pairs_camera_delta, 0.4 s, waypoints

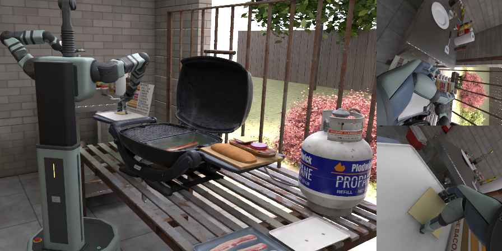R -459 -96 2467, -4 97 25, -71 -20 67, 81, tips 13 -10 103, 17 84 105, 3 84 105, -10 81 102. L -685 -459 2309, 84 -12 54, 36 -61 -70, 39, tips 12 -4 104, 13 -74 105, 6 -37 62, -8 -34 55. Base. Camera 772, 2 -97 -24

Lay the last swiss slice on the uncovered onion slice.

R: position x=+1 y=-3 z=+0 grip=-20 thumb thumb_x=+0 thumb_y=+9 thumb_z=+2 index index_x=+0 index_y=-5 index_z=+1 middle middle_x=+0 middle_y=-4 middle_z=+0 ring ring_x=+0 ring_y=-1 ring_z=+0 | L: position x=+0 y=+0 z=+0 thumb thumb_x=+0 thumb_y=+0 thumb_z=+0 index index_x=+0 index_y=+0 index_z=+0 middle middle_x=+0 middle_y=+0 middle_z=-1 ring ring_x=+0 ring_y=+0 ring_z=+0 | base forward=+0 left=+0 turn_left=+0.0
